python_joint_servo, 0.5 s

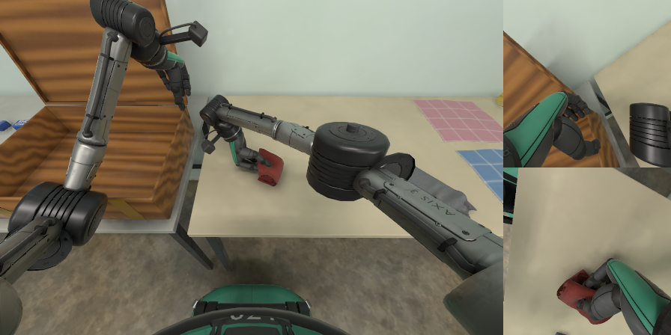R joints 79 -11 -90 38 63 -106 -25, 490 -39 827, -24 -89 -38, 10 37 -92, 9, tips 14 27 125, 21 51 126, 5 52 126, -13 49 121, -29 52 110. L joints 53 21 -22 102 21 -103 27, 585 181 1005, 0 1 -100, -100 -6 0, 51, tips 15 -14 124, 21 -79 125, 4 -80 125, -12 -80 121, -27 -82 109. Torso joints 240. Base. Head 0 45. Camera 136 -1 1284, 61 0 -79, 0 -100 0
right.servo_j([1.385, -0.194, -1.569, 0.666, 1.102, -1.852, -0.434])
right.gripper.move(0.009)
right.move_thumb(0.014, 0.027, 0.125)
right.move_index(0.021, 0.051, 0.126)
right.move_middle(0.005, 0.052, 0.126)
right.move_ring(-0.013, 0.049, 0.121)
right.move_little(-0.029, 0.052, 0.110)
left.servo_j([0.932, 0.370, -0.378, 1.785, 0.373, -1.802, 0.474])
left.gripper.move(0.051)
left.move_thumb(0.015, -0.014, 0.124)
left.move_index(0.021, -0.079, 0.125)
left.move_middle(0.004, -0.080, 0.125)
left.move_ring(-0.012, -0.080, 0.121)
left.move_little(-0.027, -0.082, 0.109)
torso.move(0.240)
base.move(0.000, 0.000, 0.000)
head.move(0.001, 0.786)

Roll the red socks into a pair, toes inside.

right.servo_j([1.386, -0.155, -1.550, 0.731, 1.110, -1.842, -0.415])
right.gripper.move(0.036)
right.move_thumb(0.015, 0.022, 0.124)
right.move_index(0.021, 0.073, 0.125)
right.move_middle(0.004, 0.071, 0.125)
right.move_ring(-0.013, 0.072, 0.121)
right.move_little(-0.027, 0.073, 0.109)
left.move_index(0.021, -0.080, 0.125)
left.move_middle(0.004, -0.081, 0.125)
left.move_ring(-0.013, -0.080, 0.121)
